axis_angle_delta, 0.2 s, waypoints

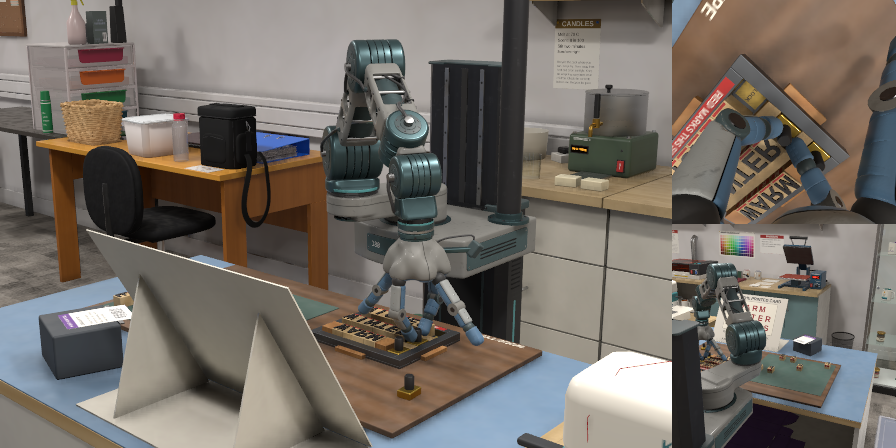R 459 317 51, -2 2 -100, 100 -1 -2, 13, tips 0 -15 158, 119 0 142, 0 17 158, -119 0 143. Base. Camera 1594 1189 585, -71 -66 -24, -68 73 -1

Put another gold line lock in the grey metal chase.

position: 0.0 0.0 0.0; rotation: -0.19 0.98 -0.06 0.3; gripper: 2.0; thumb: 0.0 -0.5 0.0; index: 0.0 0.0 -0.1; middle: 0.0 0.4 0.0; ring: 0.0 0.0 0.0
base: 0.0 0.0 0.0
